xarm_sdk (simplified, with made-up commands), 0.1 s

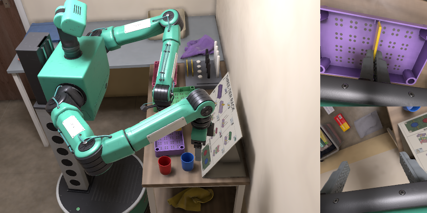R 636 -396 339, -1 0 -100, 6 100 0, 88. L 449 -59 84, 0 0 -100, -19 98 0, 3. Base. Camera 677 -1195 1269, -15 72 -67, 99 15 -7
right.set_servo_cartesian([635.7, -396.0, 338.9, -179.8, -0.3, 176.5])
right.set_gripper_position(680)
left.set_servo_cartesian([449.1, -58.6, 83.9, 179.9, -0.2, -169.0])
left.set_gripper_position(21)
base.move(0.0, 0.0, 0.0)

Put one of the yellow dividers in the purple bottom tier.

right.set_servo_cartesian([635.9, -396.3, 338.5, -179.7, -0.3, 176.4])
left.set_servo_cartesian([449.4, -60.8, 83.0, 179.8, -0.3, -168.5])
left.set_gripper_position(0)
base.move(0.2, 0.0, 0.0)
